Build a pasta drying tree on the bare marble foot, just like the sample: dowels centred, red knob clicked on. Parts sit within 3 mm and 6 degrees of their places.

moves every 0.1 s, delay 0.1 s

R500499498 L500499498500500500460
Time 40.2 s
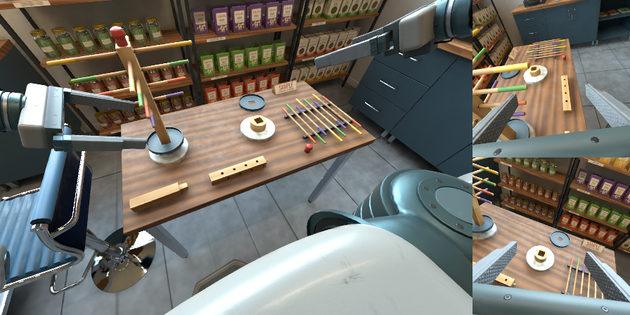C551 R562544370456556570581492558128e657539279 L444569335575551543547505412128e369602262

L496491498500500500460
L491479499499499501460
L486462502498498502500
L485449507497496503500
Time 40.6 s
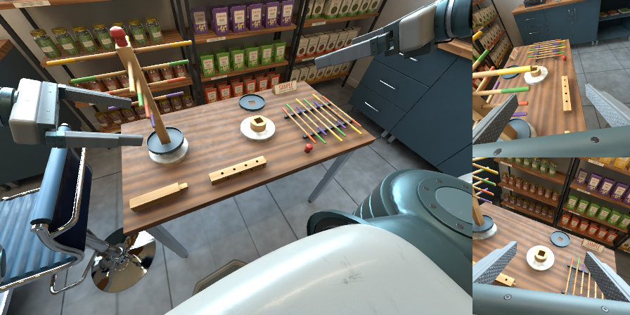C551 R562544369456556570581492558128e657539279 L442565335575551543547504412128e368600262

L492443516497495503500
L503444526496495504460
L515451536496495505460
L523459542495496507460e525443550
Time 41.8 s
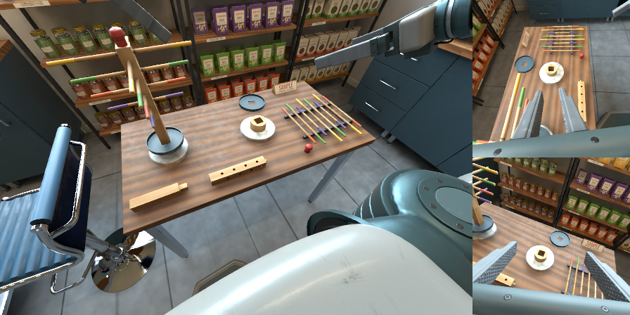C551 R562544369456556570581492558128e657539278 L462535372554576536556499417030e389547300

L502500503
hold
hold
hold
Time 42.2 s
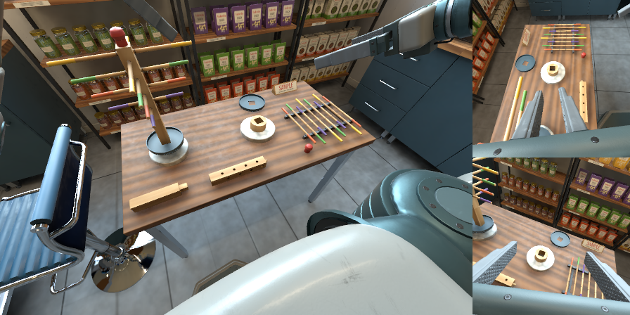C551 R562544369456556570581492558128e657539279 L464535374553577536557500418030e392544302

hold
hold
L500498497
hold
hold
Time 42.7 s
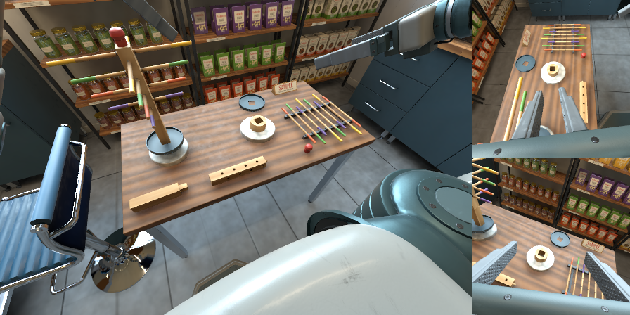C551 R562544369456556570581492558128e657539279 L464535374553577536557500418030e392545302

hold
hold
R500496499 L499496498
R500489499e500491502 L499489498e503492502
R500479498e500481501 L499480498e503483502
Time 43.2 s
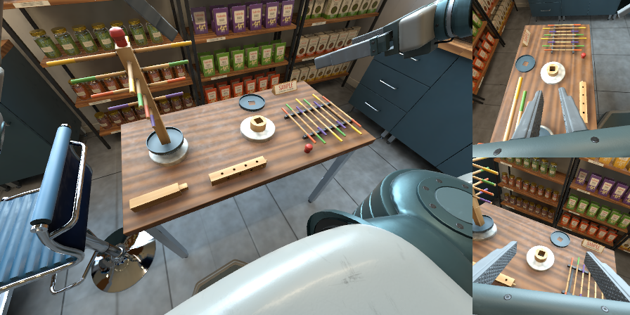C551 R562544369456556570581492558128e657539279 L464535373553577536557500418030e392544302

R499472498e500473501 L500472498e502475501
R499471498e500472501 L500472498e501473501
R499476498e500475501 L499476498e501476500
R500484499e500484501 L499484499
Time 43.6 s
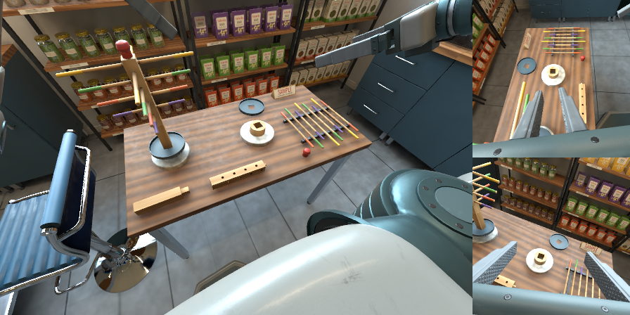C551 R562543369456556570581492558128e657540279 L464534373553577537557500418030e393545302

hold
hold
L500499498
R499498498
hold
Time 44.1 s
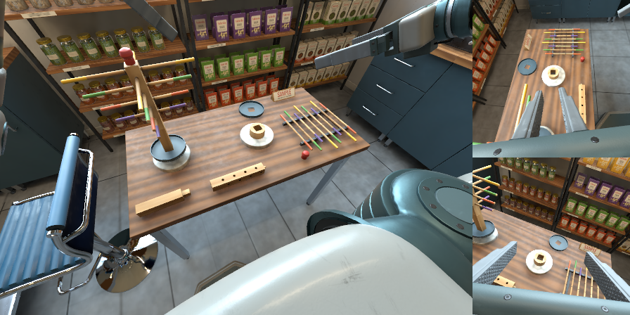C551 R562544369456556570581492558128e657539279 L464535374553577536557500418030e393545302

hold
B500497492
B500492476
B499485457
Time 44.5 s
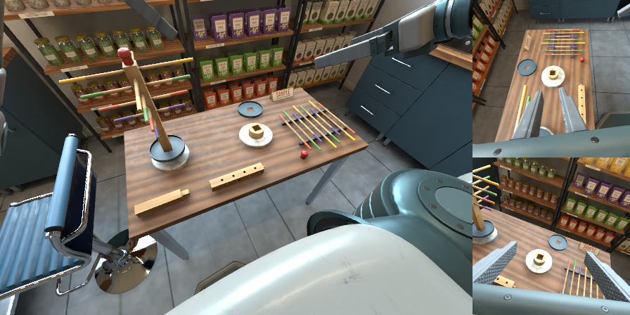C551 R562544369456556570581492558128e657539280 L464535374553576537557500418030e393545301

B499481444
B499479441
B499481447
B499486461
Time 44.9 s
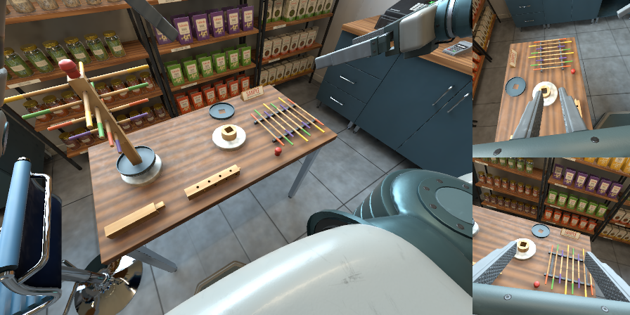C551 R562544369456556570581492558128e654539280 L464535373553577536557500418030e390545299

B499494480
hold
hold
hold
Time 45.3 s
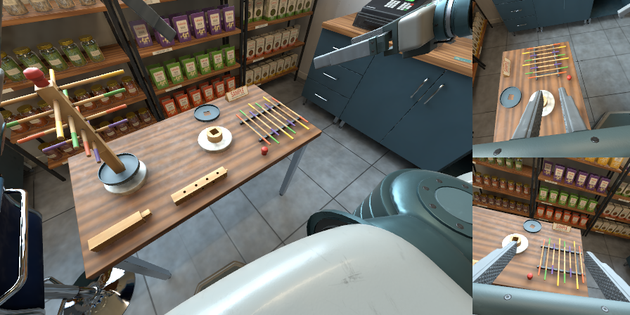C551 R561544369456556570581492558128e656539279 L463535373553577537557500418030e392545302

hold
hold
hold
hold
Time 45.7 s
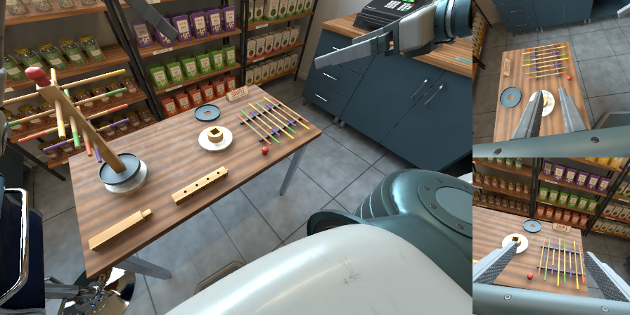C551 R562544369456556570581492558128e656539279 L464535373553577536557500418030e392545302

hold
hold
hold
hold
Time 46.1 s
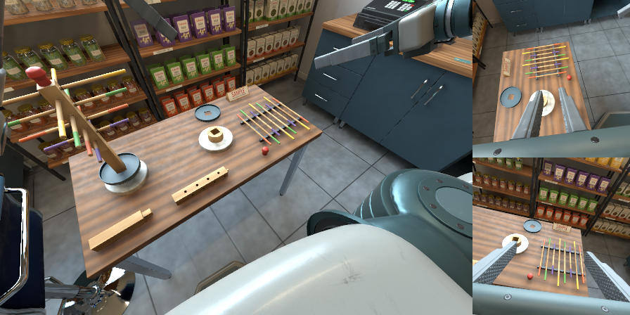C551 R562544369456556570581492558128e657539279 L464535373553577537557500418030e393545302

hold
R494503511500500500460 L493492505
R489508525500500500460 L486485512501500499500
R482514541499501500460 L477477522502500499500
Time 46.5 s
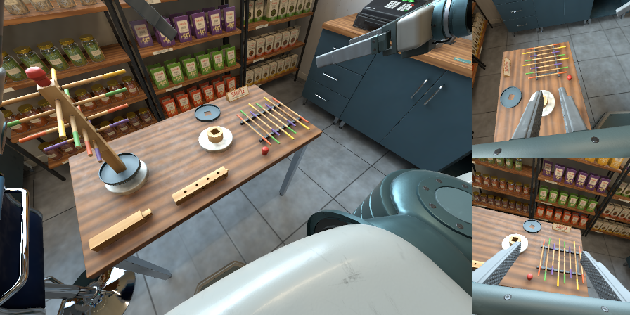C551 R561544371456556570581492558098e657539280 L463534375553577537557500418030e393545302

R479519551498501499460 L471473528502499499500
R475522555498501499460 L465472528501499500500
R473525555498501499483 L463472524500500501500
R472528552498501499500 L466477518499500501500
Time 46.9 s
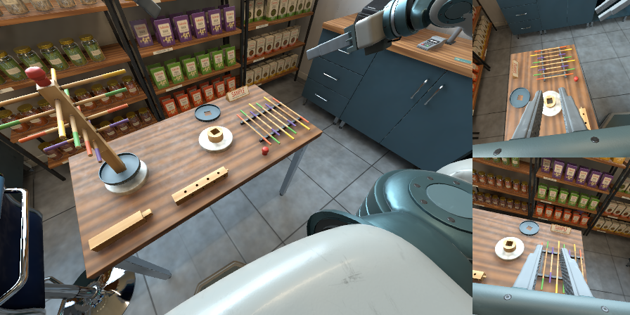C551 R554551388456558568581493558030e653539297 L453526384554576537557500418030e394536302

R470531549497501499500 L473482511
R469534547 L483490505
R467537545497502500500 L492495501
R466539542498502500500
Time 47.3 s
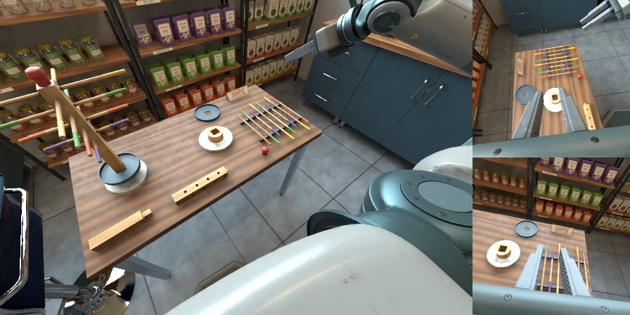C551 R544562406457561566582494558030e645543318 L445520388554576536556499417030e397526301

R465540540497502499500
R464542537498502499500
R462543535498503499500e462526543 L499499498
R461544533498503499500e461523540 L499499498
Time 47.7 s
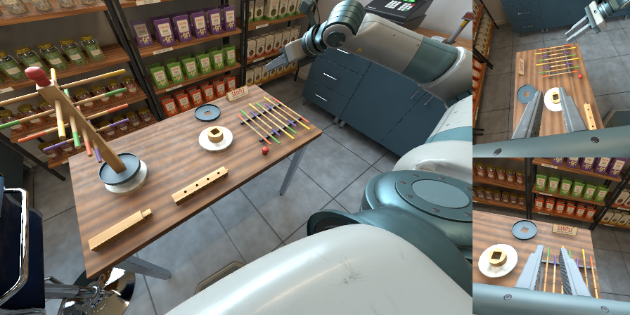C551 R533577420459564565583496556030e634551334 L445520388553576537557500418030e397525301

R460544531498504499500e460525537
R460543530498504500500
R460544530498504500500
R459544529498505500500
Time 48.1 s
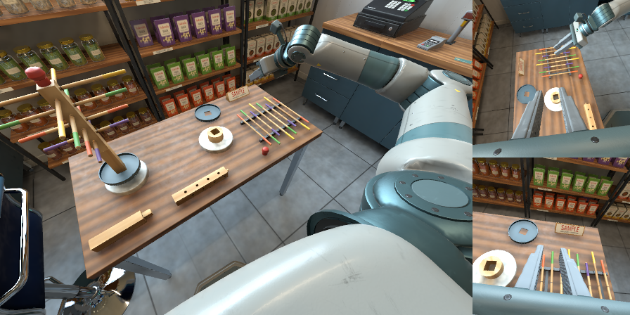C551 R519592431462566564585497553030e621560347 L445520388553576537557500418030e397526301

R458544529499505500500
R457543528499506500500
R458543528499506500500
R458543528499506499500e443526522
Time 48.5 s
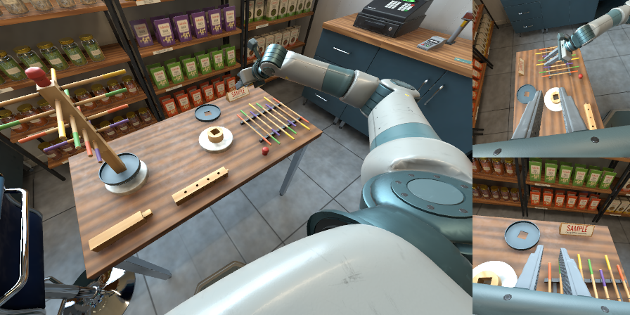C551 R505608442466568565588499548030e605570356 L445521388553576537557500418030e397526301

R458542529499507500500e442524519
R458541530499507500500
R459541531499508500500
R462542532499508500500
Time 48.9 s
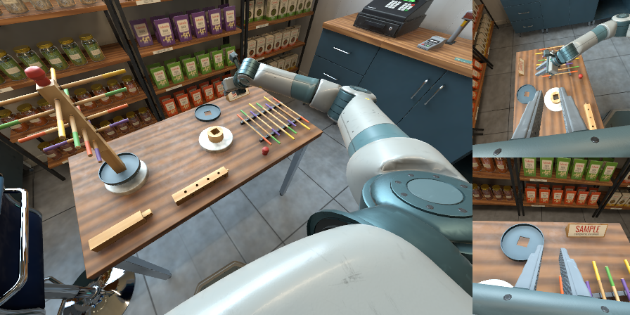C551 R491623452471570565591500541030e586578363 L445520388553576537557500418030e397525301

R467542531499507500500
R476537527499505500500
R485530520
R494518512501502500500
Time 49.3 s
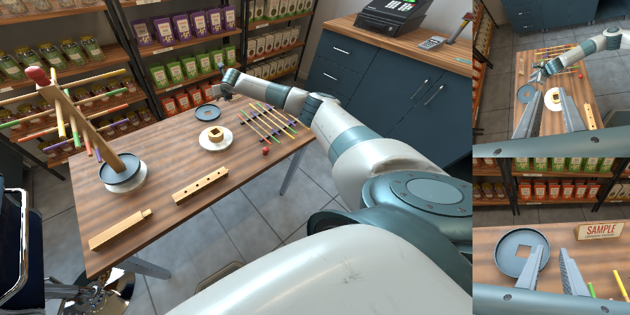C551 R481638463476572566594500534030e566585366 L445520388553576537557500418030e397525301

hold
hold
R500498499
hold
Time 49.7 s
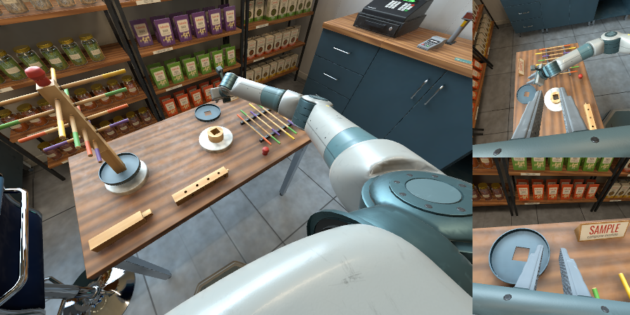C551 R480641465476571567594500533030e561587366 L445520388553576537557500418030e397525301

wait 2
R499498498
R499497498 L499499498
hold
R499497498
hold
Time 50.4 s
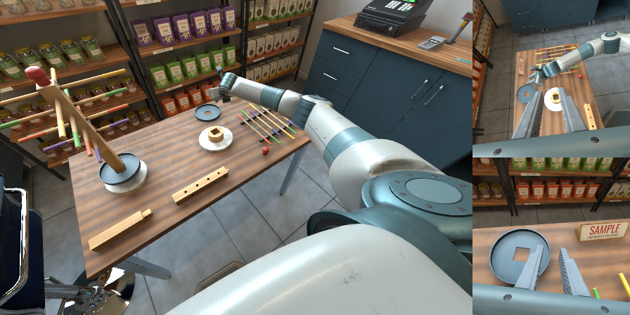C551 R480641465476571567594500533030e561587366 L445520388553576537557500418030e397525301

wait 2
R499507504
R497517509
R496528513499500499500
R496533513
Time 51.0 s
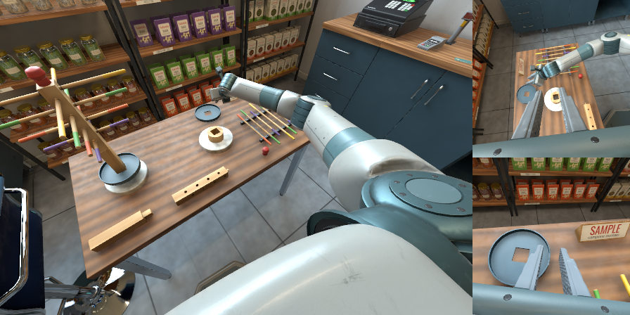C551 R479643467476571566594500533030e559587366 L445520388553576537557500418030e397525301

R496531510
R498527506
R499521504501500500500
R499518502
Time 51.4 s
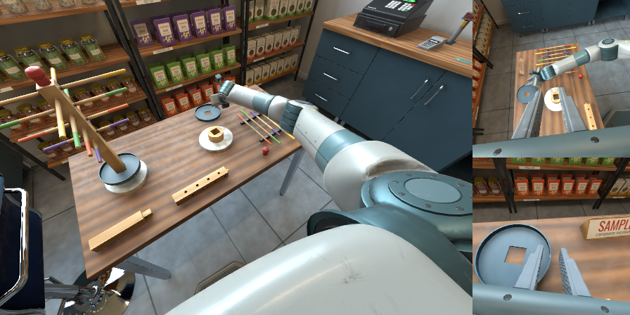C551 R478654471477572566594500533030e551591365 L445520388553576537557500418030e397525301

R500512501
R499505499
hold
hold
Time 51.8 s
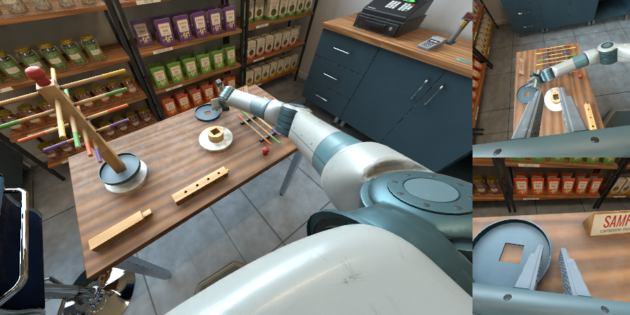C551 R478660472477572566594500533030e548593364 L445520388553576537557500418030e397525301

R500498498
R500498498500500500470
hold
hold
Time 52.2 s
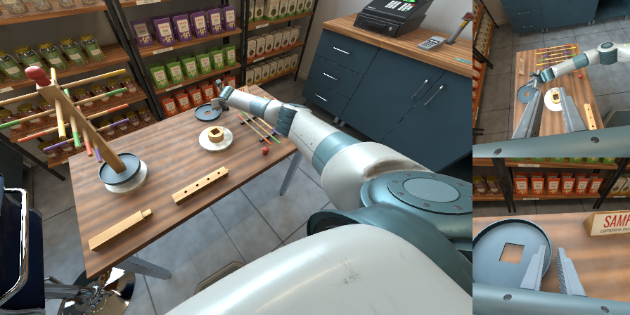C551 R478660472477571566594500533006e548593364 L445520388553576537557500418030e397525301

hold
R500496498
R500485498
R500471497
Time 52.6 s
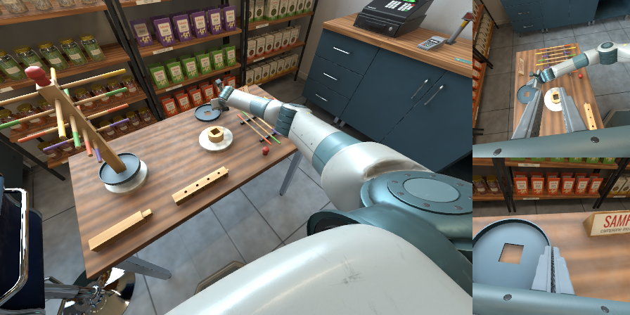C551 R478659472477572566594499533002e548593364 L445520388553576537557500418030e397525301

R503458491500498501500
R506452482500496501500
R513449471501494502500e551484503
R517449460501493503500e560484500
